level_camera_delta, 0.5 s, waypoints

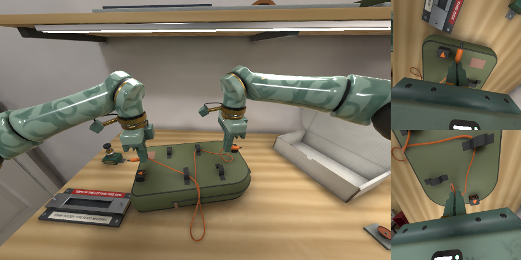R 109 289 349, 1 100 0, -14 1 99, 2. L -164 295 306, 0 100 -1, -14 1 99, 2. Base. Head 0 32. Camera 1255, 0 53 85, 100 0 0

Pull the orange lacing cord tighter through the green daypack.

R407516461500500501498 L400484532500500500498 B500500500
